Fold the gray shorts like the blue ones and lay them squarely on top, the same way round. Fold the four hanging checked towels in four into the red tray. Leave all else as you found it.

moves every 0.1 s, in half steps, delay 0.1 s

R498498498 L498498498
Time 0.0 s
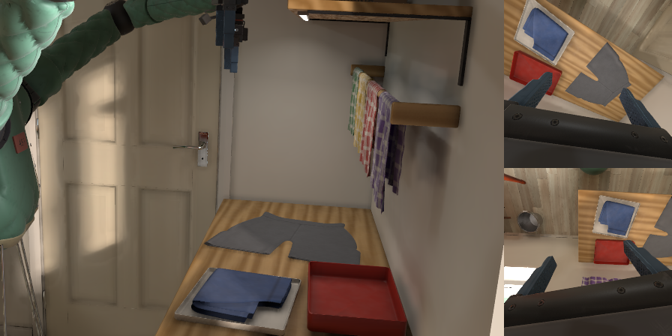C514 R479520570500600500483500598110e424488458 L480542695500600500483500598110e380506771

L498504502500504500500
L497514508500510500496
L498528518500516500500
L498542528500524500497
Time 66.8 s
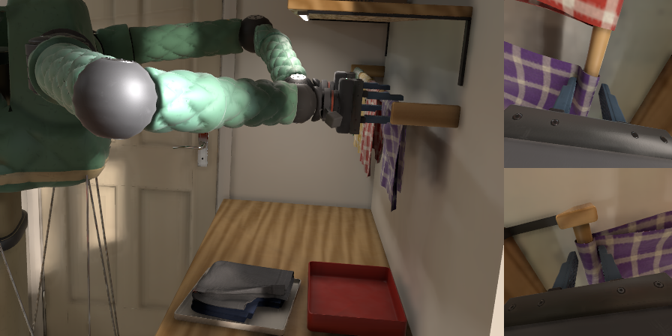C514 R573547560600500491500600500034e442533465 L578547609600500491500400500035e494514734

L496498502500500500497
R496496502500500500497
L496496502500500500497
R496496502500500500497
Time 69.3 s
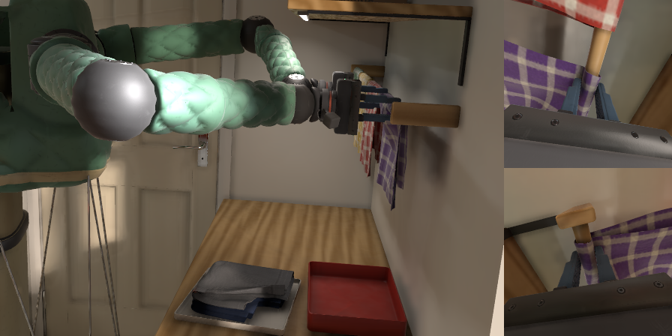C514 R572547560600500491500600500024e440534464 L576547609600501491501400500024e494514735

R486492503 L486492501
R488492503 L490492503500500498497
R490492503500500498497 L494494503
R496496502500500500497 L496498502500500498497
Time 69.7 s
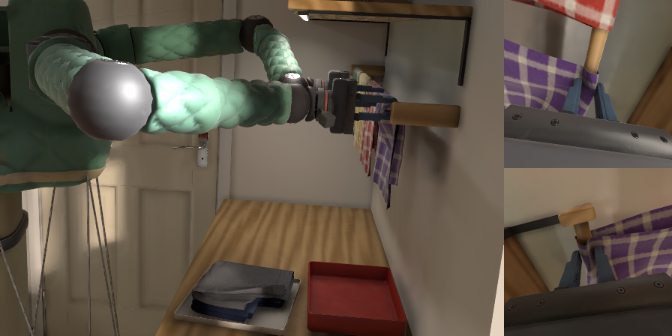C514 R569547560600500491500600500022e440534464 L574546609600500491500400500022e494513735

R498498502500500500497 L496500502500500498497
R498500502 L496502502500500500497
R494500503500500500497 L494500501500500500497
R490498503 L490496501500500500497
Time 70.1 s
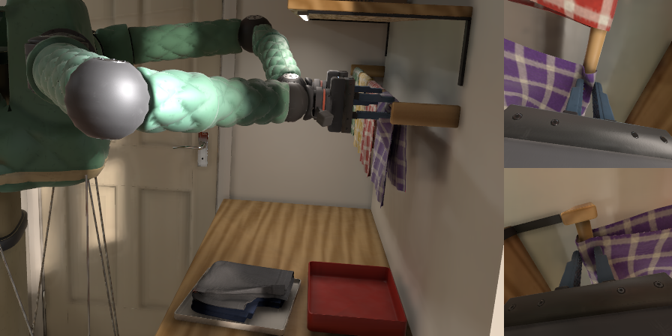C514 R569546560600500491500600500021e440534464 L573546610600500491500400500016e494514735

R486496503500500498497 L486496503500500500497e503504488
R482494504500500498497 L484496503500500500497e503502488
R480494504 L480496504500500500497
R478496504498500500497 L478496504
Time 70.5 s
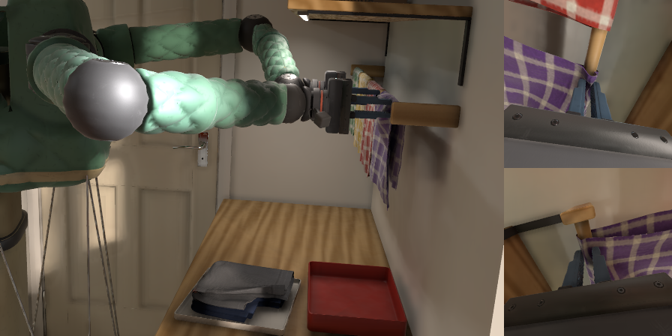C514 R567547560600500491500600500015e438534464 L572547610600500491500400500011e494513735

R478498504 L478496506500500500497
R486496503500500500497 L486496503
L492496503500500500497
R498496502500500500497
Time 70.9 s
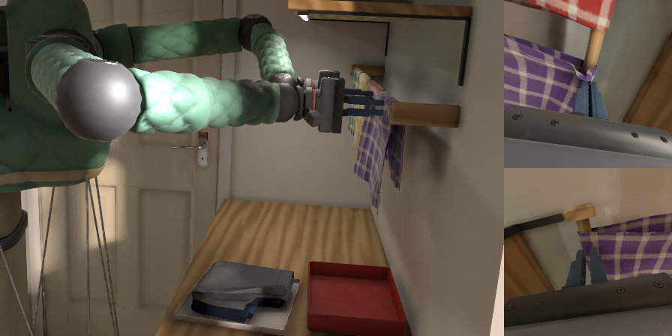C514 R563546560600500491500600500009e437534463 L568546610600500491500400500002e494513736

hold
R496496502500500500497 L496496502500500500507
L496496502
hold
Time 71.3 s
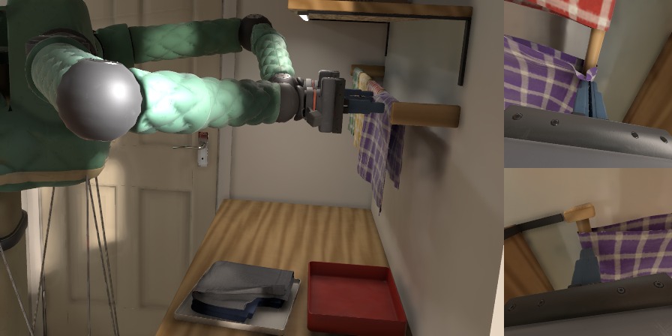C514 R564547560600500491500600500000e437534463 L568547610600500491500400500002e494513736

hold
hold
hold
hold
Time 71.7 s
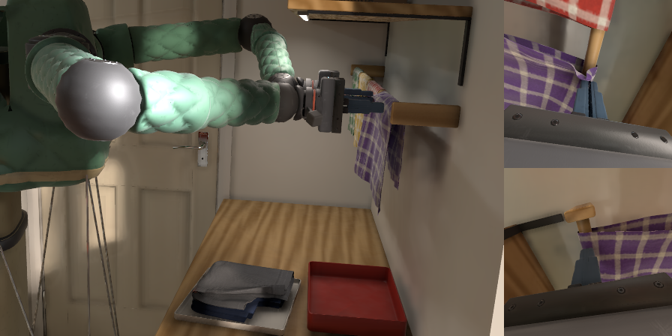C514 R563546560600500491500600500000e437534463 L568546610600500491500400500002e494513736

hold
hold
hold
hold
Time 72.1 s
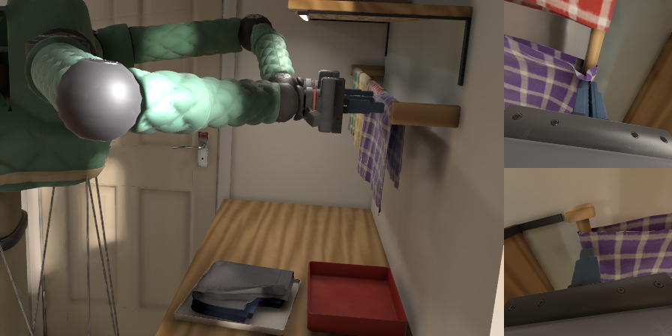C514 R564547560600500491500600500000e437534463 L568546610600500491500400500002e494513736

hold
hold
hold
hold
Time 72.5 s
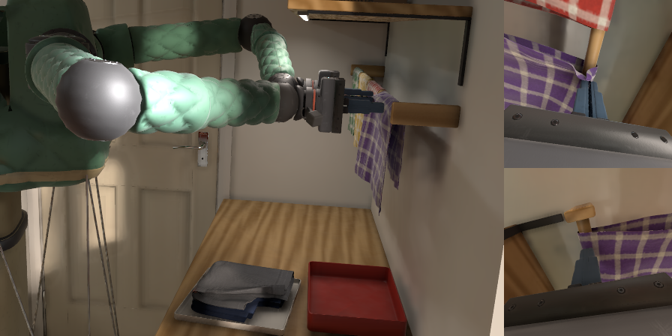C514 R564547560600500491500600500000e437534463 L568546610600500491500400500002e494513736

R496496502500500500540
R496496502500500500540
R500496502500500500540
R506496501500500500519
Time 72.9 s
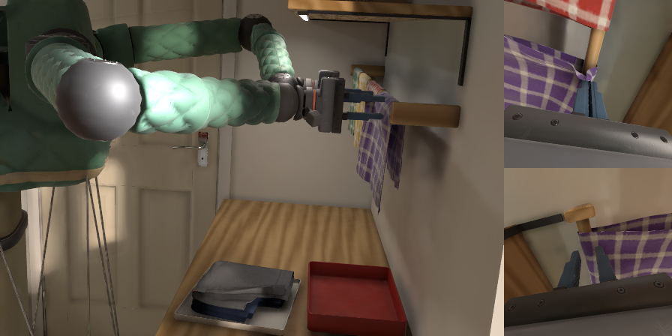C514 R564547560600500491500600500036e437534463 L568546610600500491500400500002e494513736

R512496501
R518498502
R522498502
R522498500
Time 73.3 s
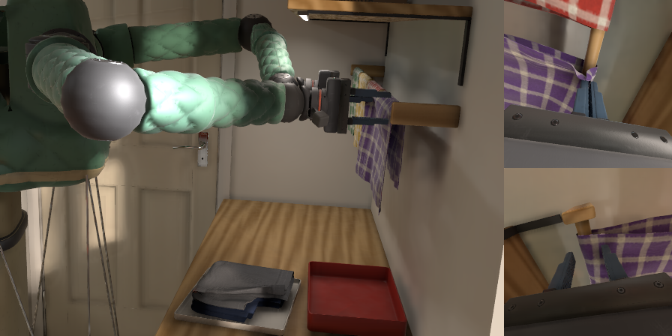C514 R567547560600500491500600500044e438534463 L568546610600500491500400500002e494513736

R520496500
R518496500
R514496501
R508496501
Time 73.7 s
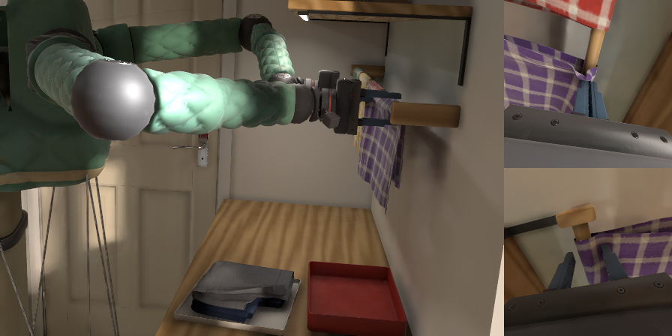C514 R572547560600500491500600500044e441534465 L568546610600500491500400500002e494513736

R504496502
hold
hold
hold
